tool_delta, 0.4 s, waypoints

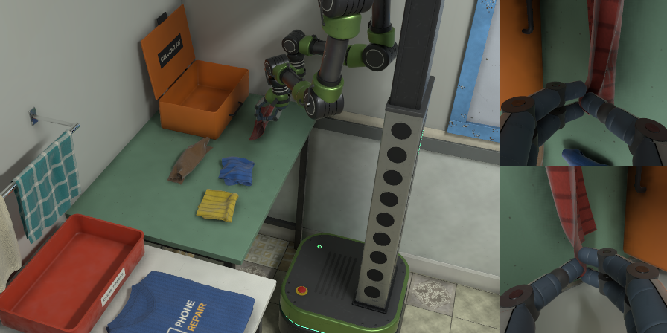R 126 1308 2226, -48 85 20, -81 -52 28, 0, tips 0 -8 144, 12 4 146, -12 3 146. L 54 1308 2028, -48 86 18, 80 52 -30, 0, tips 0 6 142, 12 -6 144, -12 -5 144. Base. Camera 1401, 1 60 80, 100 -1 0

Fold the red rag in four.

R500460505500500500500t500518491i500485493m500486492 L501540505502500500500t500487494i500511496m500511495 B500501500
